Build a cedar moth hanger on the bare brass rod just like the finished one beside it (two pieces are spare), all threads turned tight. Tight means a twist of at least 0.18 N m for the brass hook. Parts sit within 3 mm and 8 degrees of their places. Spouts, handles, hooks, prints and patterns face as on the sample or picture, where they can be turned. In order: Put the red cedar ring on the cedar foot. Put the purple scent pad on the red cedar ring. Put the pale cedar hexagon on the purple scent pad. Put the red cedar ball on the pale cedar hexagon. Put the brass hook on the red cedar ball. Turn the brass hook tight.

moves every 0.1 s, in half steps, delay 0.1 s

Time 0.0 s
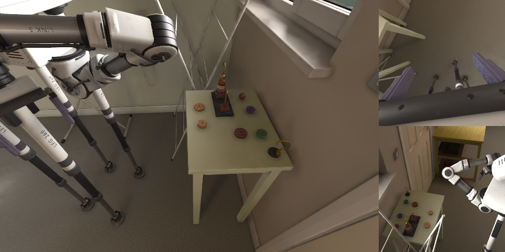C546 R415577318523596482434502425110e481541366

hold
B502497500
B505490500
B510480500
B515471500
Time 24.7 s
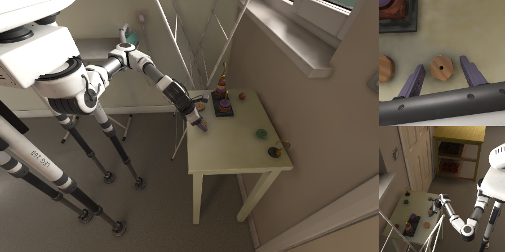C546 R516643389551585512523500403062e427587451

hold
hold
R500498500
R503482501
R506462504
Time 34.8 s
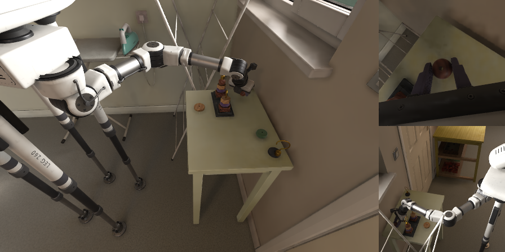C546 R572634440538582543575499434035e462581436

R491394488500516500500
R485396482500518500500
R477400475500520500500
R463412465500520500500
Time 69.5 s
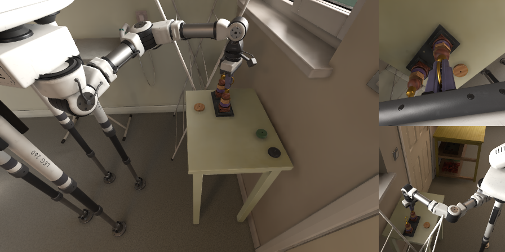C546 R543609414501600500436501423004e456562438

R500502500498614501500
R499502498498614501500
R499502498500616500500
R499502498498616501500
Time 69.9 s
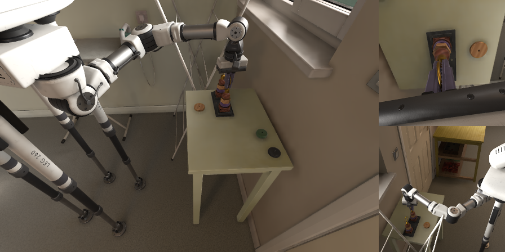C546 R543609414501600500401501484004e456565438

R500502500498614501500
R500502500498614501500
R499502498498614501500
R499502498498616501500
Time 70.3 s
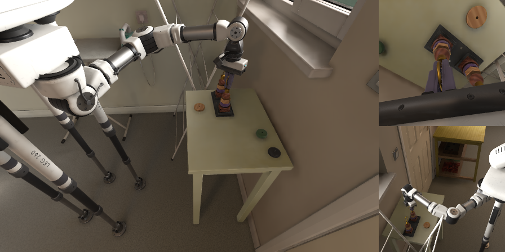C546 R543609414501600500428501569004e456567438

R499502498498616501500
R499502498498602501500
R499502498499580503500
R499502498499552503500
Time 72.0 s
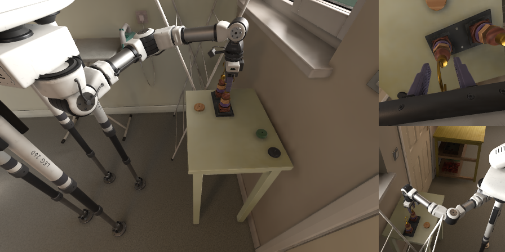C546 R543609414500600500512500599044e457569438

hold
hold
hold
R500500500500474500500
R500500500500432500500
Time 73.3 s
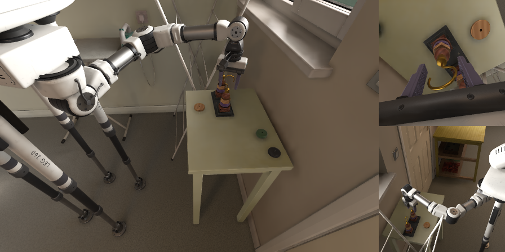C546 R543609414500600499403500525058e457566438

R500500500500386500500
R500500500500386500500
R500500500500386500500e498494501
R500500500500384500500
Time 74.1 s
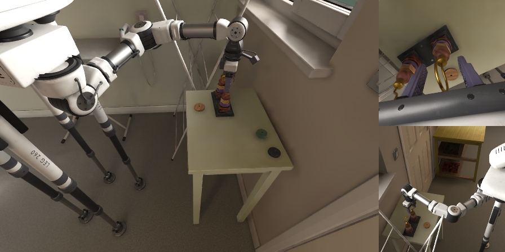C546 R543609414501600499471500404058e456562438

R500500500501386502500
R500500500501386502500
R500500500500386500500
R500498500500386500500
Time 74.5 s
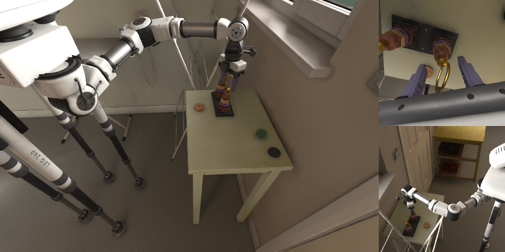C546 R543609414500600500559500419058e455558437

R498500501500386500500
R500500500502386499500
R500500500500384500500e499486496
R502498499500384500500
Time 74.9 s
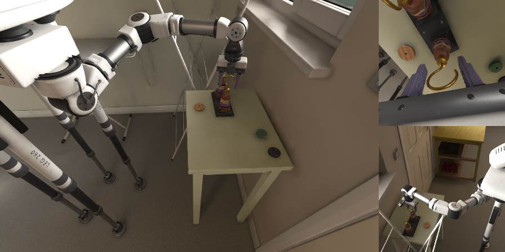C546 R543609414500600500599500487058e455554436

R500500500500386500500
R500500500500386500500
R500500500500398500500
R500500500500420500500
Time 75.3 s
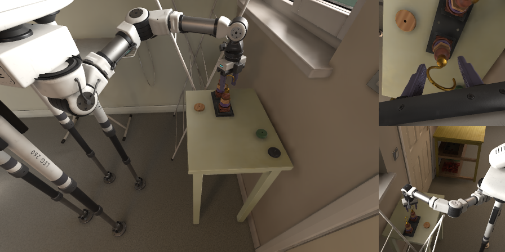C546 R543609414500600500577500564058e454551435

R500500500500448500500
R500500500500476500500
hold
hold
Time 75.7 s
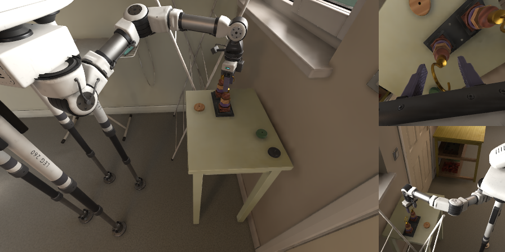C546 R543609414500600500545500589058e454548434

R500500500500502500460
R500500500500500500460
R500500500500500500460
hold
R500500500500500500460
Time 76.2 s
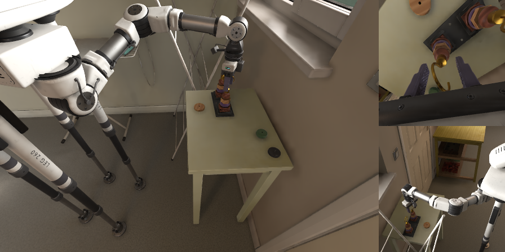C546 R543609414500600500545500589044e454548434

R500500500500500500463
hold
hold
hold
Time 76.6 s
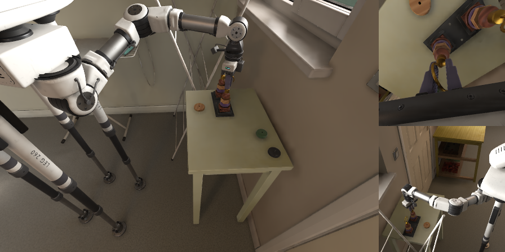C546 R543609414500600500545500589009e454548434

hold
R500500500500508500500
R500500500500546500500
R499500498500586500500
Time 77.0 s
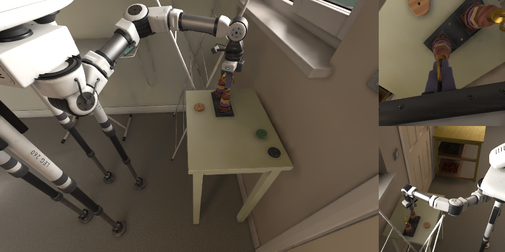C546 R543609414500600500549500587004e454548434

R499502498500610500500
R500502500500614500500
R500502500498614501500e504530509
R500502500498614501500
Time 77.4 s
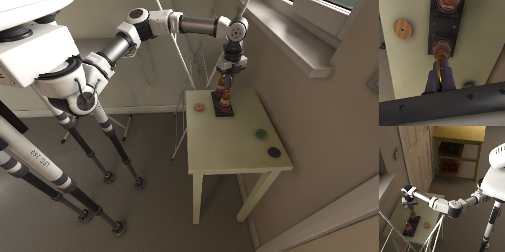C546 R543609414500600500596500528004e454552435

R500502500500614500500
R500502500500614500500
R500502500500614500500
R500502500500616500500
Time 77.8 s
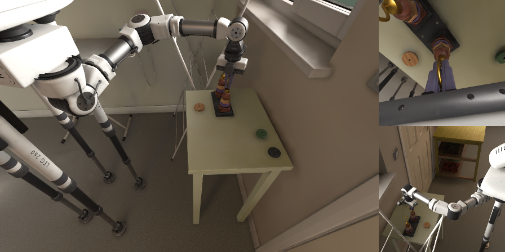C546 R543609414500600500586500450004e455557436

R500502500500616500500
R500502500500614500500
R500502500500614500500
R500502500500614500500
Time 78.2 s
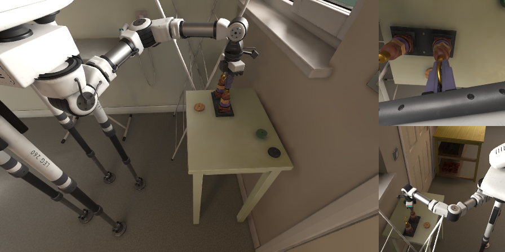C546 R543609414501600500532500405004e455560437

R500502500498614501500
R500502500498614501500
R499502498500616500500
R499502498500616500500
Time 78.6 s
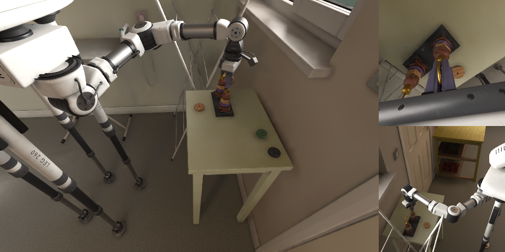C546 R543609414501600500453500412004e456563438

R500502500498614501500
R500502500498614501500
R499502498500614500500
R499502498500614500500
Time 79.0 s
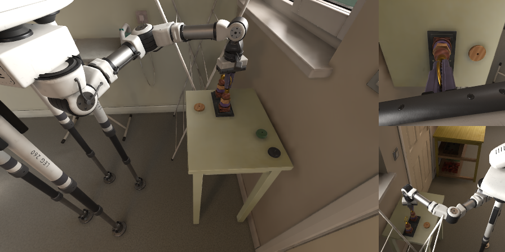C546 R543609414501600500401501484004e456565438

R500502500498614501500
R500502500498616501500
R499502498498616501500
R499502498500614500500
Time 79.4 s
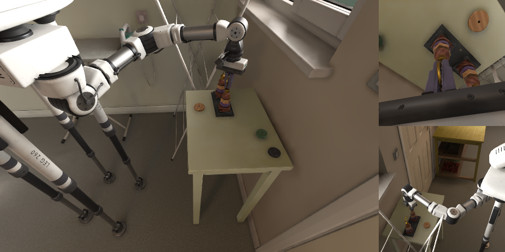C546 R543609414501600500421501562004e456567438

R499502498499614503500
R499502498499612503500
R499502498498592501500
R499502498498568501500
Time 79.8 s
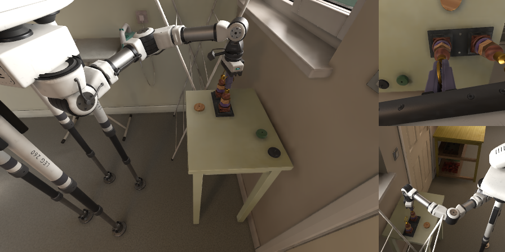C546 R543609414501600500489500599004e457568438

R500502500498538501500
hold
hold
hold
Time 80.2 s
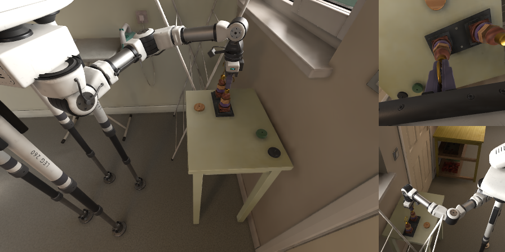C546 R543609414501600500512500599004e457569438

R499502498501498502540
R499502498501498502540
R500502500498500501540
R500500500498500501540
R500498500500500500530
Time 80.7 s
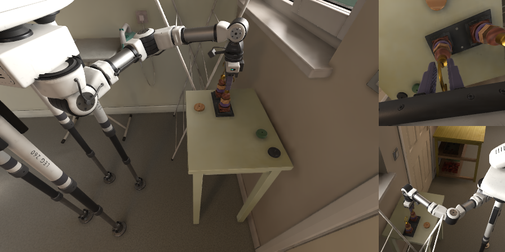C546 R543610413500600500512500599028e457569438

hold
hold
hold
hold
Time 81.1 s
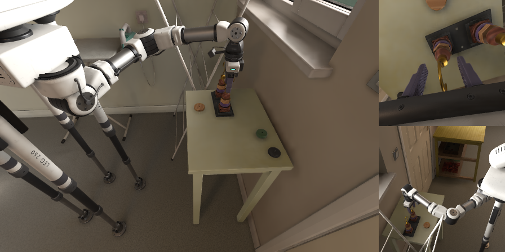C546 R543610413500600500512500599058e457569438

hold
R501500502500476500500
R501500502500432500500e500504500
R500500500500398500500
R500500500500386500500
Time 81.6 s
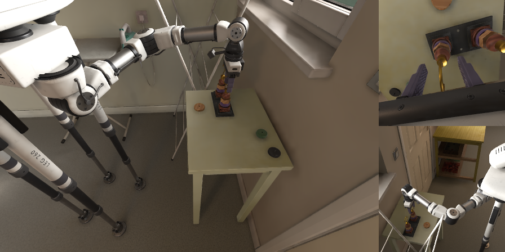C546 R543609414500600500491500600058e457569438

R500500500500386500500
R500500500500386500500
R500500500500386500500
R500500500500386500500
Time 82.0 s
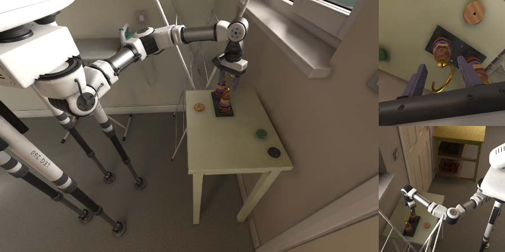C546 R543610414500600500421500562058e457568438

R500500500500386500500
R500500500500386500500
R500500500500386500500
R500500500500386500500
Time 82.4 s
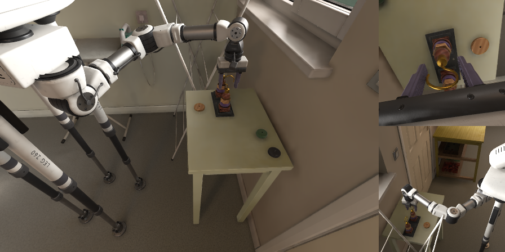C546 R543610414500600499401500485058e456566438

R500498500500384500500
R500500500500384500500e500496500
R500500500500386500500
R500500500500386500500
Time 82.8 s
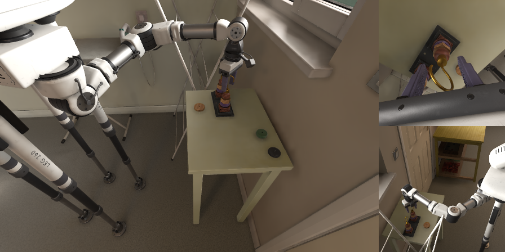C546 R543609414501600500436500423058e456563438

R500500500500386500500
R500500500500386500500
R500500500500386500500
R500500500500386500500
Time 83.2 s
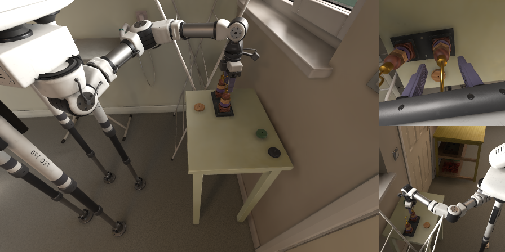C546 R543610414501600500522499402058e455561437

R500500500500386500500
R500500500500384500500
R498498501501384502500
R498500501501386502500
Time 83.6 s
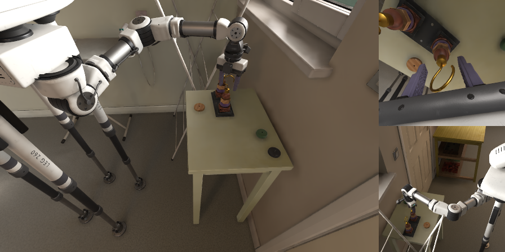C546 R543610414501600500586499449058e455558437

R500500500500386500500
R500500500500386500500
R500498500500386500500
R500500500500386500500
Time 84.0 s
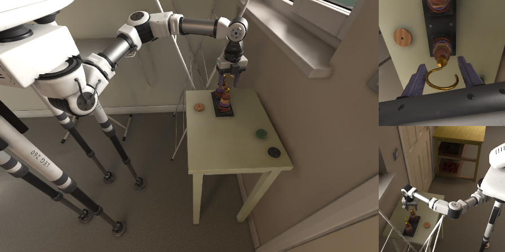C546 R543610414500600500598500518058e454553436

R500500500500398500500
R500500500500420500500e500490496
R502498499500448500500
R502500499500476500500
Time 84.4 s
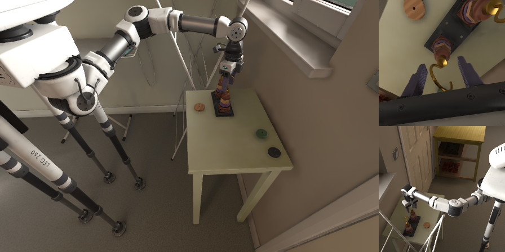C546 R543610414500600500554500584058e454550434

R500500500
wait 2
R500500500500500500460
R500500500500500500460
R500500500500500500460
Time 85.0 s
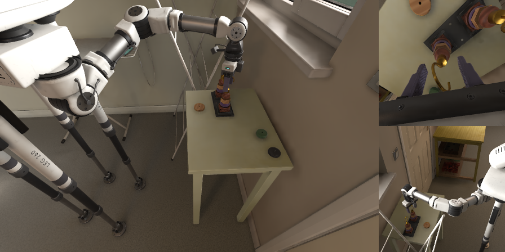C546 R543609414500600500545500589058e454549434

hold
R500500500500500500460
R500500500500500500460
hold
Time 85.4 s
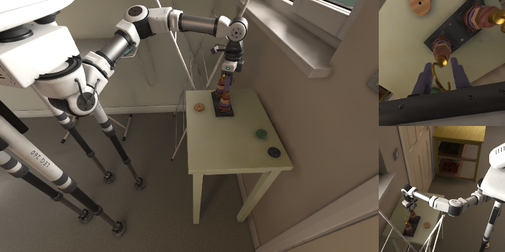C546 R543609414500600500545500589027e454549434

hold
hold
hold
R500500500500524500500
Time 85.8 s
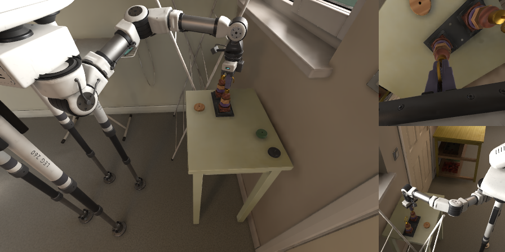C546 R543609414500600500545500589004e454549434

R500502500500568500500
R500502500500600500500
R500502500500612500500
R500502500500614500500
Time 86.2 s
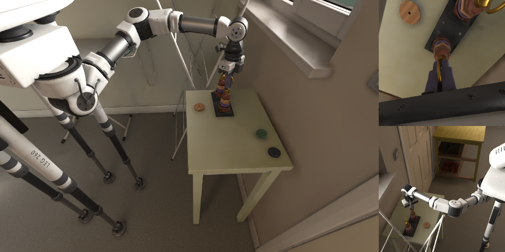C546 R543609414500600500576500564004e454551435

R500502500500614500500
R500502500500614500500
R500502500500614500500
R500502500500614500500
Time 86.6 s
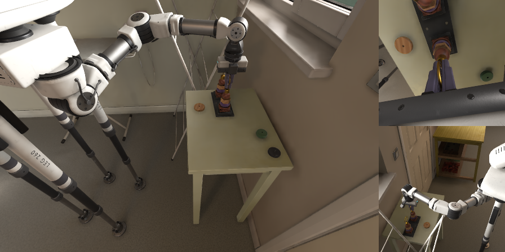C546 R543609414501600500599499489004e455555436

R500502500500614500500
R500502500500612500500
R500502500500612500500
R500502500500614500500
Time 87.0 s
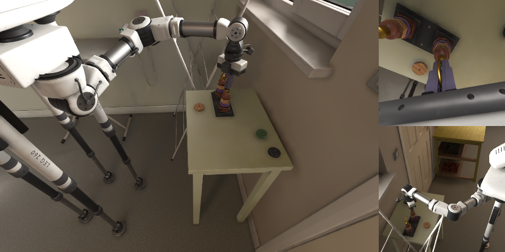C546 R543609414501600500560500420004e455559437

R500502500500614500500
R500502500500614500500
R500502500500614500500
R499502498500614500500e505522502
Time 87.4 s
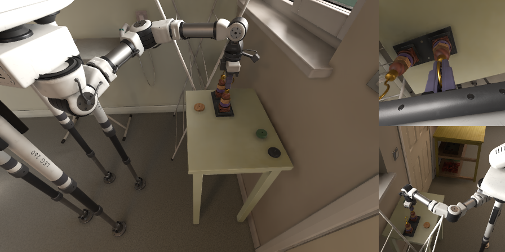C546 R543609414501600500484500401004e456562437

R500502500500614500500
R500502500498614501500
R500502500498614501500
R499502498500602500500
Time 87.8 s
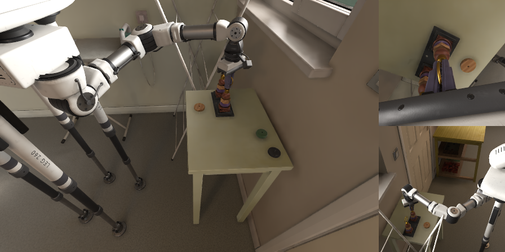C546 R543609414501600500417500444004e456565438

R499502498500580500500
R500502500500554500500
hold
hold
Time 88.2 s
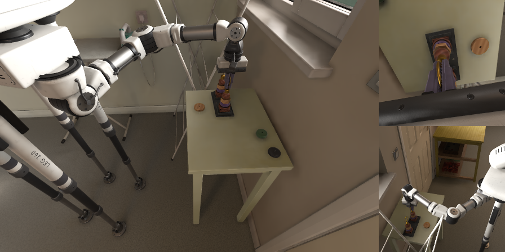C546 R543609414501600500400501498004e456566438

hold
R499502498500504500540
R499502498500504500540
R500502500500502500540
R500502500498502501540
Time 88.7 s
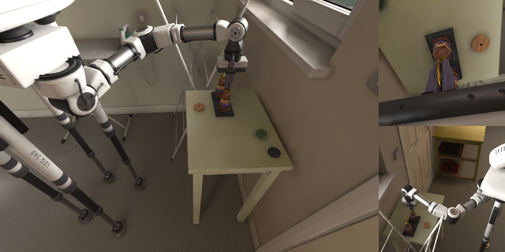C546 R543609414501600500400501501004e456567438

hold
hold
hold
hold
